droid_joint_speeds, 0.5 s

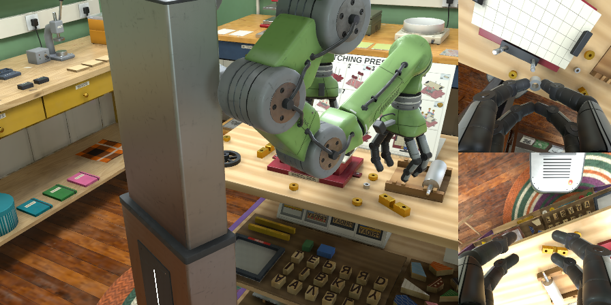R joints -4 -53 84 84 113 156 25, 346 -188 184, 0 0 -100, -3 100 0, 48, tips 18 -32 146, 18 32 147, -18 32 146, -18 -32 147. L joints -11 -35 82 65 122 153 -94, 397 103 171, -6 -8 -99, 74 -67 1, 12, tips 18 14 146, 18 -14 145, -18 -6 143, -18 6 143. Torso joints 813. Base. Camera -522 -784 715, 51 74 -43, 81 -59 -4

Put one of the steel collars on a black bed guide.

[0.00, -0.01, 0.02, 0.00, -0.01, 0.01, -0.01, 0.62, 0.000, 0.000, 0.000, 0.000, 0.000, 0.000, 0.000, 0.000, 0.000, 0.000, 0.000, 0.000, 0.03, 0.00, -0.02, 0.02, 0.02, -0.03, 0.11, 1.00, 0.000, 0.000, 0.000, 0.000, 0.000, 0.000, 0.000, 0.000, 0.000, 0.000, 0.000, 0.000, -0.004, 0.000, 0.000, 0.000]
